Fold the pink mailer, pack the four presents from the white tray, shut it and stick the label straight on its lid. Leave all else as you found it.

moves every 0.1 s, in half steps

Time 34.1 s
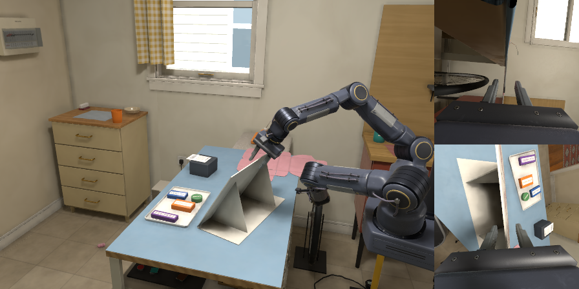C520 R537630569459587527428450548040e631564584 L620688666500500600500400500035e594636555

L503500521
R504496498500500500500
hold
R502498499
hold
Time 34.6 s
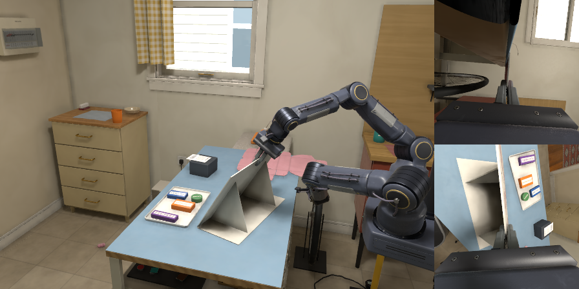C520 R537630569459587528428450548003e631563585 L620688669500500600500400500002e596636557

hold
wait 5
R501500497 L503496497
hold
hold
L500498500
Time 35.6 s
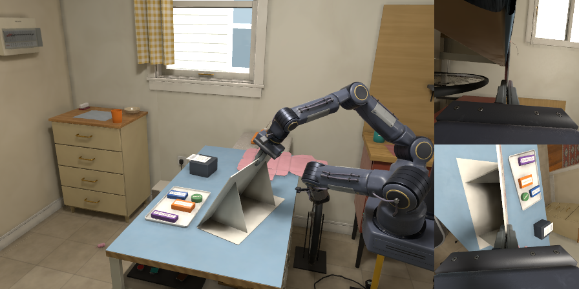C520 R537630569458587528428450548003e631563584 L620688668500500600500400500002e595636556

hold
R502492499
R505460511
R511428528
R517428558
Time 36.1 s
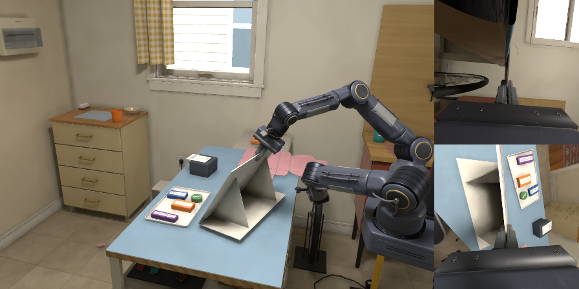C520 R538623572460587527427451548003e633561586 L620688668501500600500400500002e595636556

R525458581 L502498495
R530482601 L496498471500502500500
R529492603 L491498445500504500500
R530496601 L486498430500506500500
R530496601 L489498426500506500500
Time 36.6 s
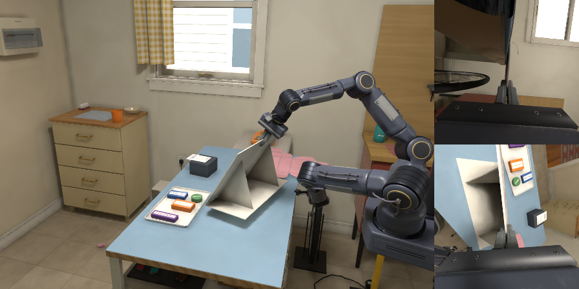C520 R544618596459587527428451548003e643555600 L618688659503500600500400500002e589634552

R530496601503502501500 L488498424500506500500
R529496603e534498555 L486498421501506502500
R529496599e533502553 L485498419503508501500
R529496599e532502547 L484498417502508499500
R530496601e532502541 L483500413500508500500
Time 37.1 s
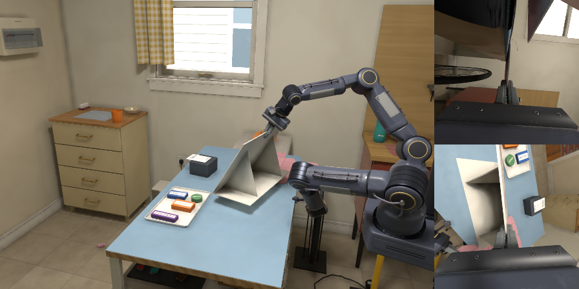C520 R551618619459587528428450548003e653554614 L615688641509500600500400500002e577629540

R530496601 L484498411500506500500
R530496601 L481498405502506499500
R529496599 L481498403502508499500
R530496601 L478500398501508502500e469474442
R530496601 L480498397501508502500e474476443
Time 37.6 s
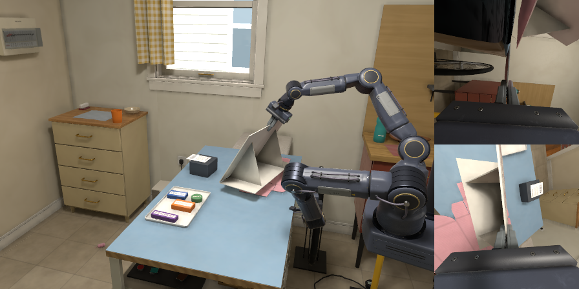C520 R559618648459587527428450548003e661555623 L609688615516500599500400500002e568624525

R530498601 L476498394500506500500e476478436
R528496601 L475498395502504499500e478478437
R529498599 L475500395e482486436
R530496601 L473500396e485486437
R529494599503500503500 L473498396500500500500
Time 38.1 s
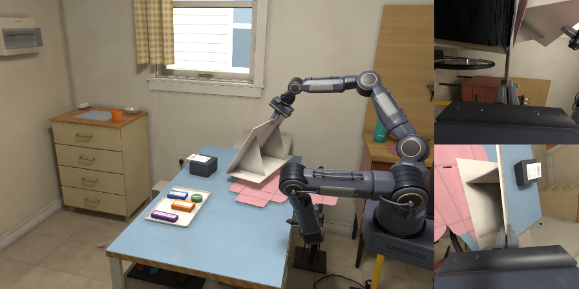C520 R567618675459587527428451548003e665560633 L602688588519500598500400500002e562618508

R527496600 L473498396
R529496603 L472498394
R528496597 L472500399
R526496582 L471500397
R519496557 L474500400
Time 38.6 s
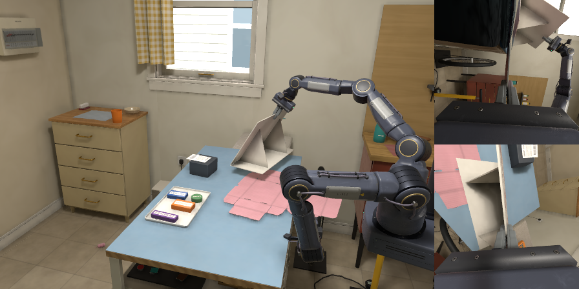C520 R574618700459587528428450548003e665570640 L594688562519500598500400500002e561614492

R509496529 L477498401
L481498403500498500500
L486500412501494502500
L490500415503492501500
L495498421502492499500
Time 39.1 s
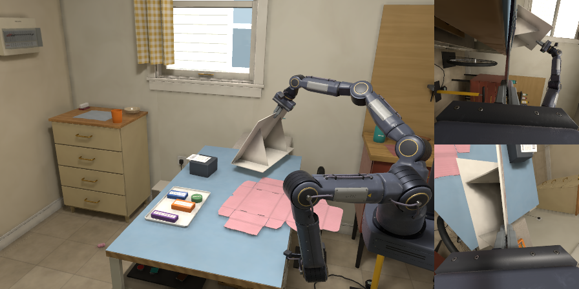C520 R575618703459587528428450548003e664572641 L589688538516500599500400500002e562612478

R502500499 L496498427500494500500
R502520499 L497500429500492500500
R504542498 L498500433500492500500
R504548498 L499500435500492500500
R504540498498500501500 L499498439501494502500
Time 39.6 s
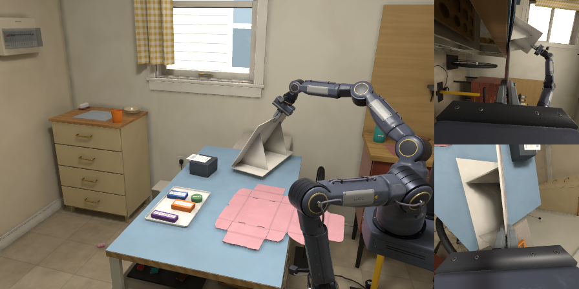C520 R575625703458586529428450548003e665573642 L588688520510500599500400500002e564612467

R504530498 L499498439501494502500
R502520499 L499498444500494500500
R502508499 L498498446502494499500
L498500448502494499500
L499500450500494500500
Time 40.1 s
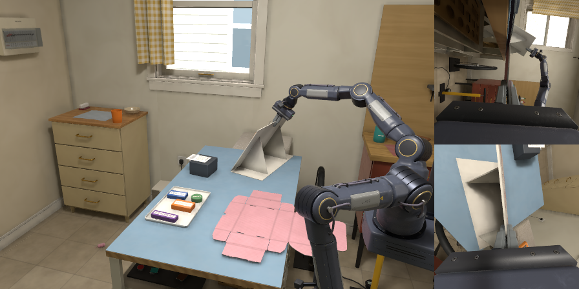C520 R575630703458587528428450548003e665574643 L587688506505500600500400500002e567613459

R502500499500500500523 L499498454500494500524
L498498472
L501498488
hold
hold
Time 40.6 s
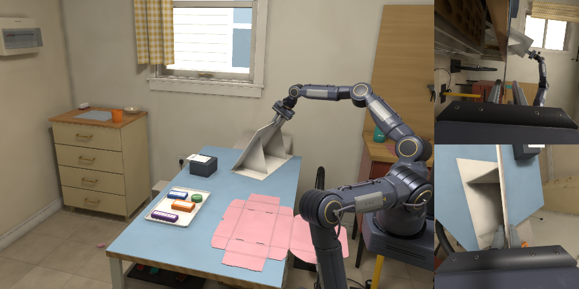C520 R575630703458587528428450548018e665574644 L587688499503500600500400500026e569613455

hold
R504496498 L501500497
R513480494 L502500479e511500480
R521462488 L502500462e520498462
R526450484 L502498451e523496459
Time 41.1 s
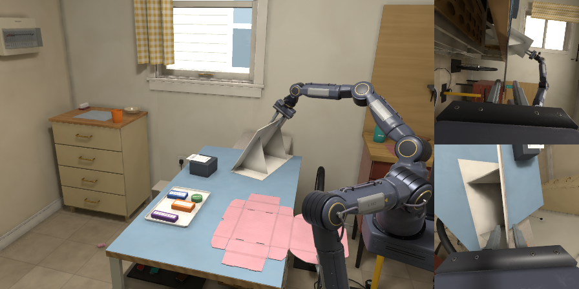C520 R577627702458587528428450548026e667572643 L587688495503500600500400500026e571613451

R526448484 L501498449e525496458
R524450485 L501498449e526498460
R522454486 L501498453e521502469
R516470491 L500498471
hold
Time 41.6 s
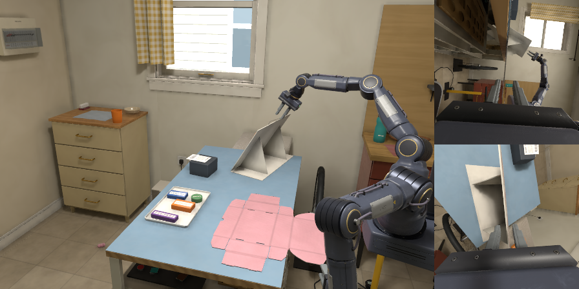C520 R582616699458586528428450548026e673564640 L586688484503500600500400500026e576612443

L502500499
hold
hold
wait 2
R504498500
hold
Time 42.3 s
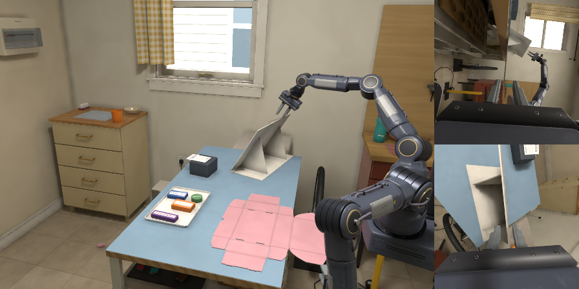C520 R582616699458587528428450548026e673564640 L586688484503500600500400500026e576612443

hold
hold
R515518456494498492500 L501444497
R530540412491498484500 L499392498499498503500e519388498
R537550387489498481500 L494372516494498505500e532354503
R537550389489498481474 L491394544487500510500
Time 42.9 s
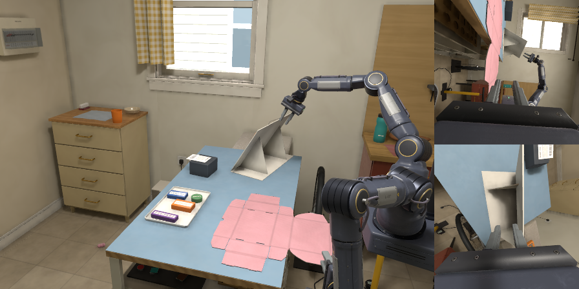C520 R585621688464590524424457549026e676559636 L586675484502501600501400501026e579594443

R533548389486498480500 L480430577465498525500
R533550393486498480500 L470466599445496538540
R534550390486498480500e503488488 L464484615435496545540
R536548390487498482500 L463490622436496547540
R533546389487496482500 L463490622437494544540
